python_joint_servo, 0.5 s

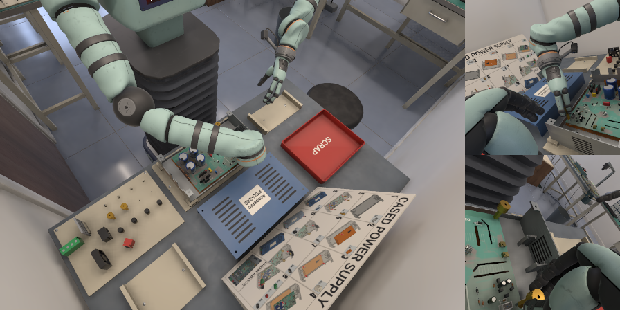R joints 56 16 -47 54 118 -101 -59, 467 -27 55, 0 0 -100, -57 82 0, 9, tips 12 27 104, 17 47 105, 3 49 105. L joints 56 74 -82 124 47 -14 66, 380 124 152, -12 -49 -86, -83 53 -19, 78, tips 12 6 104, 18 -84 105, 3 -85 106. Torso joints 322. Base. Camera 699 -352 731, -31 37 -88, 65 75 8
right.servo_j([0.977, 0.285, -0.822, 0.949, 2.054, -1.765, -1.033])
right.gripper.move(0.009)
right.move_thumb(0.012, 0.027, 0.104)
right.move_index(0.017, 0.047, 0.105)
right.move_middle(0.003, 0.049, 0.105)
left.servo_j([0.982, 1.298, -1.439, 2.163, 0.822, -0.244, 1.144])
left.gripper.move(0.078)
left.move_thumb(0.012, 0.006, 0.104)
left.move_index(0.018, -0.084, 0.105)
left.move_middle(0.003, -0.085, 0.106)
torso.move(0.322)
base.move(0.000, 0.000, 0.000)

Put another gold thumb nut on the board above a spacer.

right.servo_j([0.968, 0.288, -0.815, 0.945, 2.061, -1.766, -1.047])
right.gripper.move(0.000)
right.move_thumb(0.013, 0.037, 0.101)
right.move_index(0.017, 0.040, 0.103)
right.move_middle(0.003, 0.046, 0.104)
left.move_thumb(0.012, 0.007, 0.104)
left.move_index(0.018, -0.085, 0.105)
left.move_middle(0.003, -0.084, 0.105)
